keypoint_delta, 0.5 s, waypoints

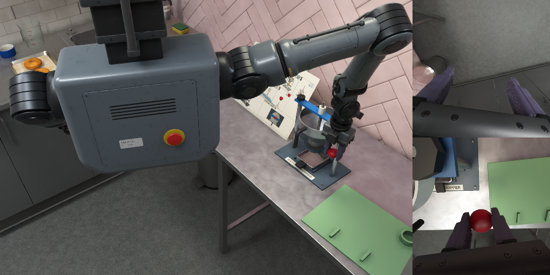R 412 950 987, 0 100 0, 70 0 -71, 37. L -466 927 1326, 0 100 0, -99 0 -17, 94. Base. Camera 1159, -2 66 75, 100 3 0

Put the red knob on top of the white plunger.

R477395603525500473476499527 L500500500 B500500500
